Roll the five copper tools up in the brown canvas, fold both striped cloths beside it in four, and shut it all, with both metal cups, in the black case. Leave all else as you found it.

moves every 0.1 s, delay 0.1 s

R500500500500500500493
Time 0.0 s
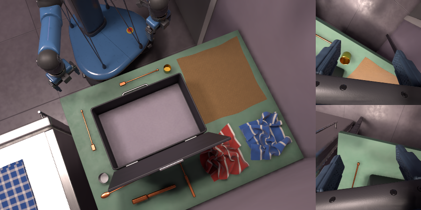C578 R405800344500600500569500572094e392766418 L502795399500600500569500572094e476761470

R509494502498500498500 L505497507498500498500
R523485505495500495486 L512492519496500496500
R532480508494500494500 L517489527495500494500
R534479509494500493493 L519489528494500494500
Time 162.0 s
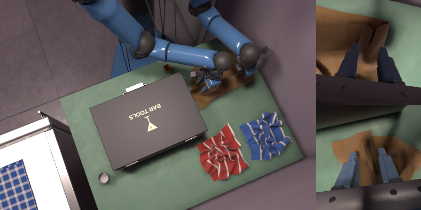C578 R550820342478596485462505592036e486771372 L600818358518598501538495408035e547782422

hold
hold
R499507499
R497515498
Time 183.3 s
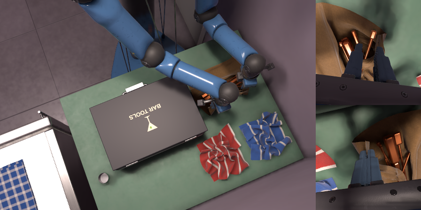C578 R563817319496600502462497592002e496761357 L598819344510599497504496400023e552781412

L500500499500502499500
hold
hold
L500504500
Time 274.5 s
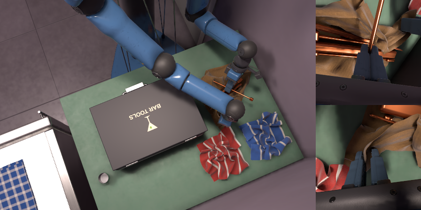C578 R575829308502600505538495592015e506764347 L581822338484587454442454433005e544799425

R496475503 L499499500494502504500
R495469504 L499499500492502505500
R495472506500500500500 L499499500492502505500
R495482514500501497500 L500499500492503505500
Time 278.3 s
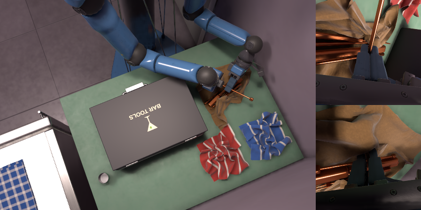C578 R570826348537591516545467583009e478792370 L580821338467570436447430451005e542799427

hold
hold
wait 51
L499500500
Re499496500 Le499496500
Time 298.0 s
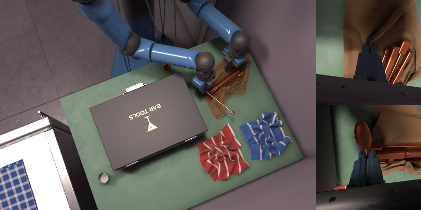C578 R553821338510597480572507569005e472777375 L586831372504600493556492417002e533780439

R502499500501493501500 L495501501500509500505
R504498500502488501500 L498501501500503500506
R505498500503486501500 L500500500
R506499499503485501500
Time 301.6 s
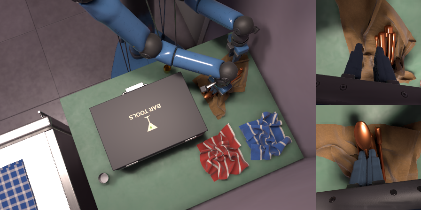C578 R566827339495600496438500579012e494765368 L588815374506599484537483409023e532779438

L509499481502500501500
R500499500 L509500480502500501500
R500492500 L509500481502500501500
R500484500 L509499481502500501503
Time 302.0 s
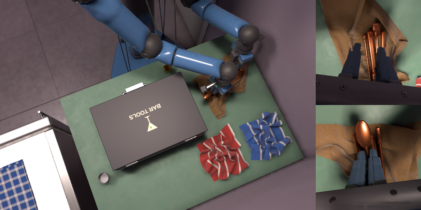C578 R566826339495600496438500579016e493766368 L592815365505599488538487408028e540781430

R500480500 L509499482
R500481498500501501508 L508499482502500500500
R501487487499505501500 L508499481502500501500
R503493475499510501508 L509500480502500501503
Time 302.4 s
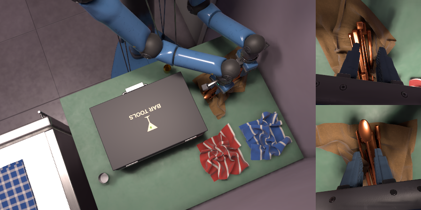C578 R566818337495600495441501581024e495765367 L596814357504600491538490408031e547782421

R504495469500512501500 L509500481502500501500
R505495468500511502508 L509500481502500501500
R504495469499511502500 L509499481
R503495472499511501500 L508499483501500500500
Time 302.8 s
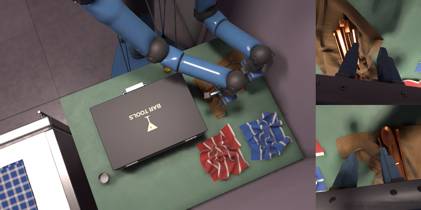C578 R568816323491600496456500590040e501757359 L600815348502600494538493408034e553780413

R502497483499507500500 L504499490501500500500
hold
hold
hold
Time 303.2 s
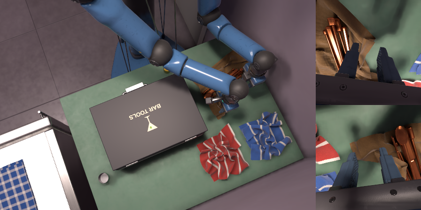C578 R569815318491599496462500592040e503755356 L601814345502600495538494408034e555780410

hold
hold
R500502500 L501502500
R500509500e500509500 L500509500e501509499
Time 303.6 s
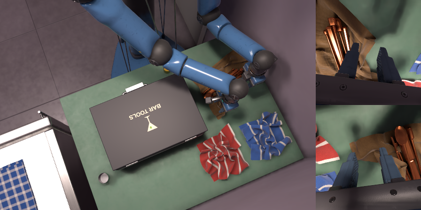C578 R569816319491599496462501592040e502755356 L601815345502600495538494408034e555780410

R499516500e500518500 L500516500e501518499
R499519500e500521500 L500519500e501521499
R500516500e500517500 L500516500e501517499
R501509500e501510500 L500509500e500511499
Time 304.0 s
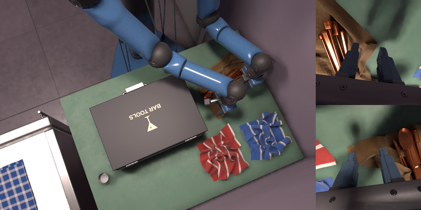C578 R569824319491599496462500592040e502763356 L601823345502600495538494408034e555788410

R500502500
hold
hold
hold
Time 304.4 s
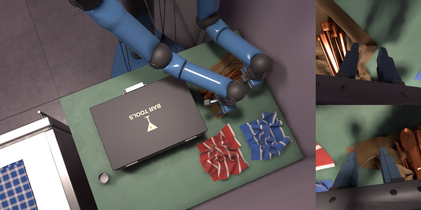C578 R569824319491599496462501592040e502764356 L601823345502600495538494408034e555789410

R501501499 L499501500501500501503
R503502494501500501500 L494503497
R505503487 L489505493502500501500
R507504484501500500500 L488506493
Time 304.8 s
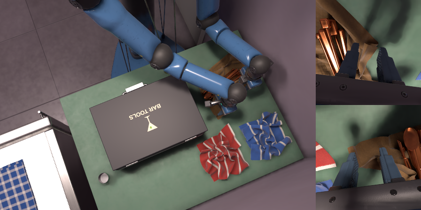C578 R570825316490599496462499592040e505760354 L599824344501600497538497408035e555789409

R506506486501500500500 L489506493502500501500
R503509492501500501500 L492509496
R501513498 L497512499
R500514500 L500513501
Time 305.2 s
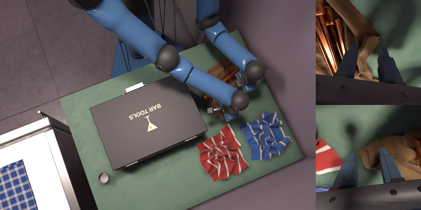C578 R572830312489599498462497592040e510753350 L596829342500600499538499408037e554789409

R500514500500500499496 L500512501500500500496
R501509499499500499500 L499507501
R501502498499500499491 L499502501500500500492
R501502498499500500500 L500500501
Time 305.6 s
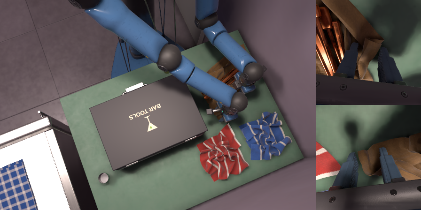C578 R572833311490599497462499592040e511751349 L595832343500600499538499408035e554789410

R501503497499500500487 L500500502500500500490
R501503497498500499500 L500500502
R500503497497500499495 L499500502500500500495
L499500502
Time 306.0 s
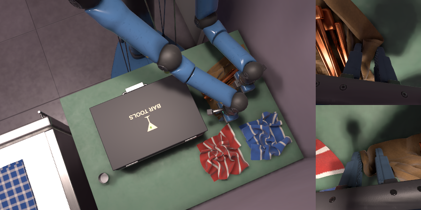C578 R573833310491599495462501592022e511751349 L595832344500600499538499408020e553789411

R500503497498500500495 L499500502500500500496
R500503496497500499500
R500503497497500499495 L499501501500500500496
R500503498497500499500 L499501502
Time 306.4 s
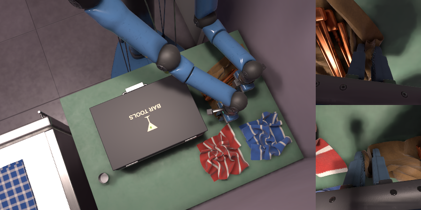C578 R573833309492599492462504592013e510753350 L595832344500600499538498408013e553789411

R500503497497500499493 L499500502500500500494
R500503496496500499493 L499500503500500500494
R501503495496500499500 L499501504
R500503497497500500495
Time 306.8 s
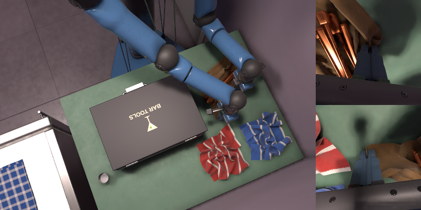C578 R574832308494599488462509592003e509755351 L594832346500600498538498408004e552789413

hold
R499503499 L500500500
R499503499500500500500
hold
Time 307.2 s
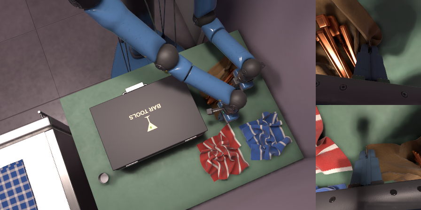C578 R574832307494599487461510592003e509755351 L594832346500600498538498408004e552790413

hold
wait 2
R497499500498500500500 L504495496499499498500
R496494500496501500500 L508489492497499495500
R496490499495501500500 L510487490497500494500
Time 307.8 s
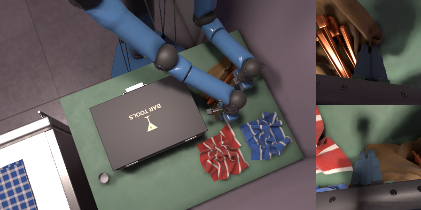C578 R573832307495599485462512592002e506758353 L595830345503600497539496408004e552789413

R495488500495500500500 L510487491497500495500
R495489500495500500500 L510487491496500495500
R496489500495500500500 L510488491496499494500
R496493498495500500500 L512493491496499494500
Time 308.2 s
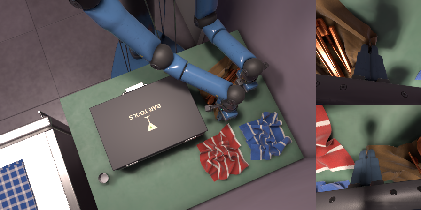C578 R571827307495597478462519591002e503764356 L600825341511599492538488408004e553789411

R495498497495501500500 L514499491497499494500
R495500497495501500500 L514502491497499494500
R495500496494500501500 L514501490496500494500
R495500496494500501500 L515501491496499494500
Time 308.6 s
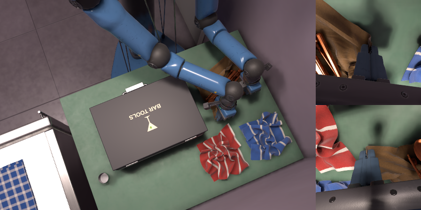C578 R569826306495595470463526589002e500766358 L606824337520597487538480410004e554789410

R496500497495501500500 L515501491496499494500
R495500497495501500500 L514501491496499494500
R495500497495501500500 L513501492496499495500
L508500495498500497500
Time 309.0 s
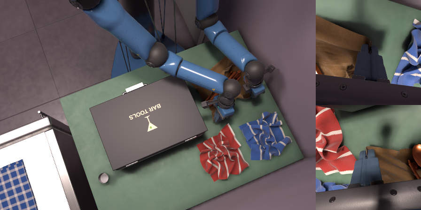C578 R567826305494593463464532587002e498769360 L612825332529594482537471412004e554789409

R499500499499500500500 L502499499499500498500
L499500500
hold
R500499500
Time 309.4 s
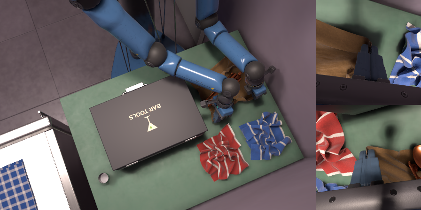C578 R567826304494592461464534587002e498769360 L613825332531593480537469412004e554789409

hold
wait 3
R499501499 L505501497500500499500
R498502499 L509502494501499497500
R497502498 L511502493501499497500
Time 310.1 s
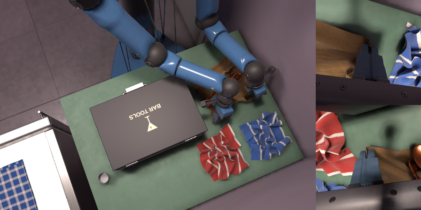C578 R567826304494592461464534587002e498769360 L615825331532593480536469412004e555788408

R498501498499500501500 L510502493500499497500
R498501499 L510502494500499496500
R498501499 L510502494500499496500
R497501499 L510502494500499496500
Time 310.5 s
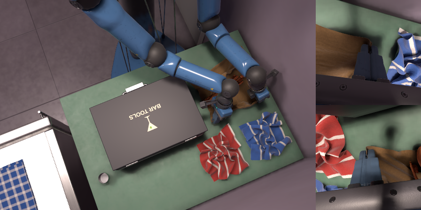C578 R566827303493592461464534587002e497769360 L620827328537591482536468413004e557788405

R498501499 L511502493501498496500
R498502498500500501500 L511503493501498496500
R498502498 L510503493500499497500
R499503499 L506504496
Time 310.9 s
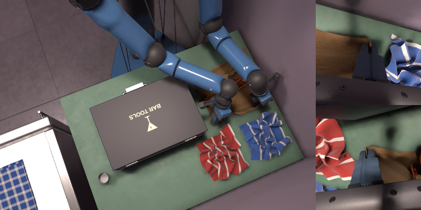C578 R565828303492592461463534587002e497769360 L624828325543589484536467413004e558787402

R500506500 L502506499500500499500
R500507499 L500507500
R500506499500500500510 L500506499500500500505
R500503499500501500507 L500504499
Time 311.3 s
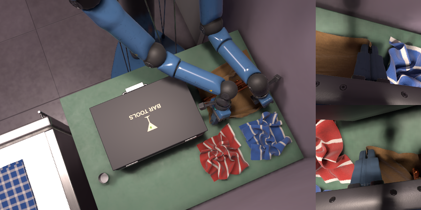C578 R565830302492592461463534587002e498769359 L626830324544588484536466413004e559787401

R500501500
hold
hold
hold
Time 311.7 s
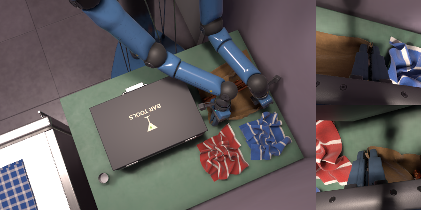C578 R565831302491592461464534587009e498769359 L626831324544588484536466413009e559786401

R500500500500499500509 L499501501500500500509
hold
hold
hold
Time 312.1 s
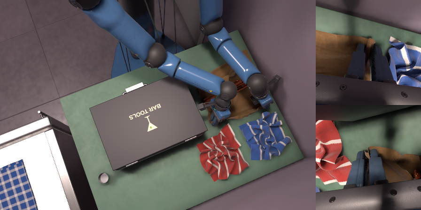C578 R565831302492592461463534587018e498769359 L625830324544588483536466413017e559787401

R500499500 L500501500
R502492500 L498494500
R503484500 L497486499
R504480501 L497480497
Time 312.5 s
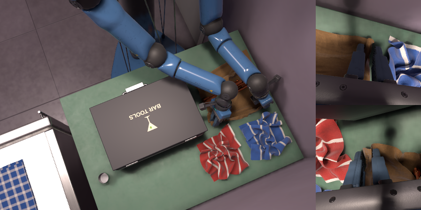C578 R565827302492592461463534587018e498769359 L625828323544588484536466413018e559786401

R502480503500500500506 L495480498500500501506
R496483512503500500500 L487483506501501504500
R490487522505500500511 L479486513502501506511
R487488526506500500500 L475487517503502508500
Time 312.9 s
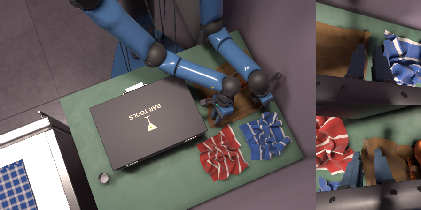C578 R564820307492593464463530588029e496771361 L619820326539591484537469412027e558787402

R487487527506499499506 L475487518503502508507
R487487527506499500500 L475487517503502508500
R487488527507500500505 L474488517503502509506
R487488526507500500500 L475488517503501509500
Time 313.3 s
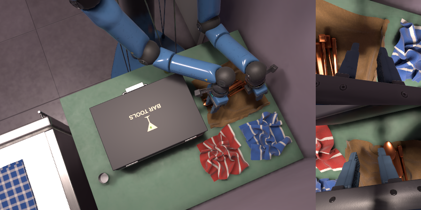C578 R558814320494596473463522590040e490776365 L608814333527595487537477410040e556788405

R488488524506499500500 L477488515503501508500
R493493515 L485493509502501505500
R498498506 L495498504
hold
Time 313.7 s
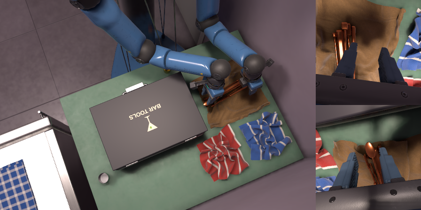C578 R555811326494597478462518591040e488778367 L602811338520597489538482409040e555788407

hold
hold
R499500500
R499504504503500502500 L497504503501499502510
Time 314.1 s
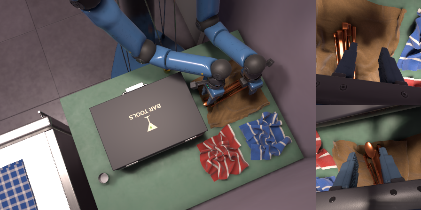C578 R555811326494597478462518591040e488778367 L602811338519598490538483409040e555788407

R499512512506500505500 L492512508503497506500
R499517518508501506500 L490517512504496508520
R499519520509501506500 L490518514504495509500
R498518519508500507497 L489518514504495509530
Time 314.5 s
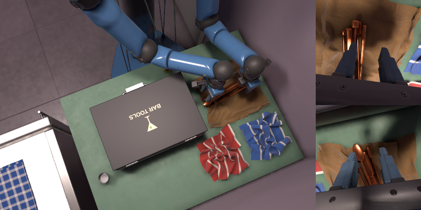C578 R555818333485598490462504592040e490776367 L598818342509599496545492411052e554789409

R498518519508500507500 L489518513504495509500
R498517515507500505500 L491517510503496507500
R498515506 L496515505
R498513500 L499513501
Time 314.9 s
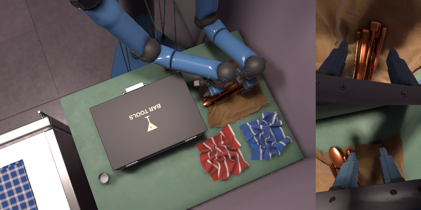C578 R554825339478597498462493592037e492775367 L594825346500600500550500413070e553789411

R498512499 L500513500
R498512499 L500512500
R498513499 L500512500
R498510499500500500496 L500509500500500500494
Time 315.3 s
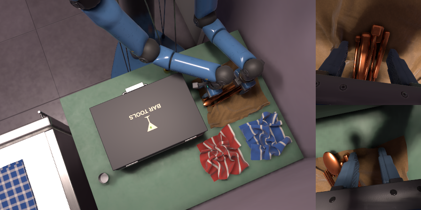C578 R553831338478598498462493592037e491776367 L594831346500600500550500413070e553789412

R499505498 L499504500
R500502498500500500496 L499501500500500500488
R500502498 L500500500
R501501497500500500495 L501500500500500500494
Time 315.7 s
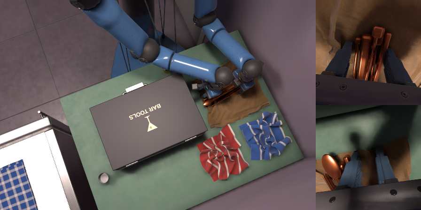C578 R553832338478598498462493592028e491776367 L594832347499600500550501413058e552789412

R501502497
R501502497500500500495 L500499499500500500494
R500502497
R500501497501500501495 L500500500500500500490
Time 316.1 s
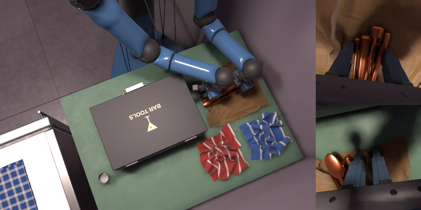C578 R554832337479598498461493592018e492775367 L594832346499600500550501413051e552789412

R500501497
R501502496500500500494 L500500500500500500488
R502502495500500500494
R501502496
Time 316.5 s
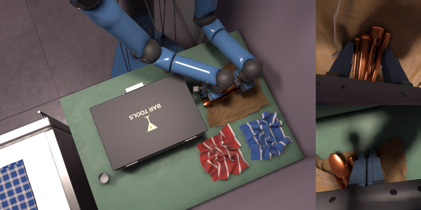C578 R554832335478598499461493592006e493774365 L594832347499600500550500413051e552789412

hold
hold
R499502500500500500490
hold
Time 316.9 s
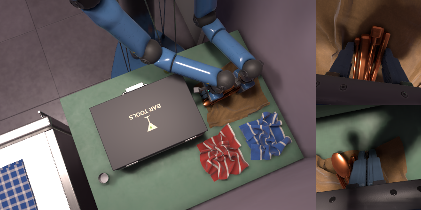C578 R554832335478598499461493592002e493774365 L594832347499600500550500413051e552789412

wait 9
R497501499499500501500 L502500499500501500500
R495501498498500501500 L504499498500502500500
R495501497498500501500 L504499498500502500500
R495500497498500502500 L503499499500502500500
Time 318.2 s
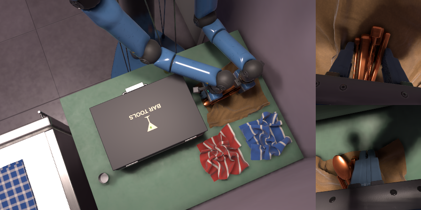C578 R553832334478597497462494592002e492775366 L595832346499600500548501412051e553789411

R494500497498500502500 L503499499500502500500
R495500498498500501500 L504499499500502500500
R495499498498500501500 L504499499500502500500
R495499497498500501500 L504499499500502500500
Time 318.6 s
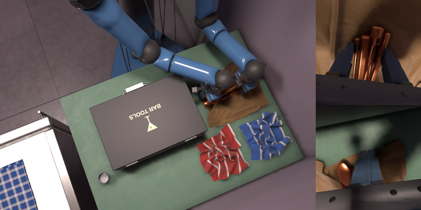C578 R551832333476597494462496592002e491776366 L597832346499600500545501411051e554789410

R495499497498500501500 L504499499500502500500
R495499498498500501500 L504499498
R495499498498500501500 L504499498500501500500
R495499498498500502500 L504498499500502499500
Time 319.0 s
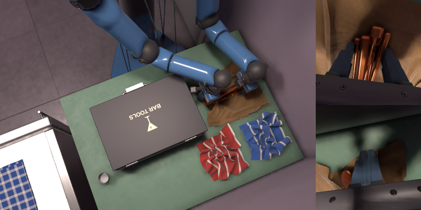C578 R549832332475596491462498592002e490776366 L599832345499600501543501410051e555789409

R495499498 L503498499
R495499498499500501500 L503499499499501500500
R496500498499500501500
L502499500
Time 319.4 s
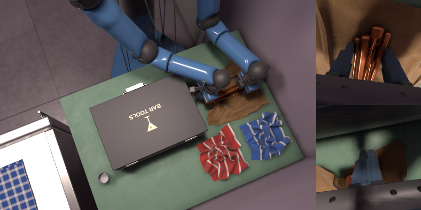C578 R548831331473596489462499592002e489777367 L600832344499600500539501408051e556789409

hold
hold
hold
hold
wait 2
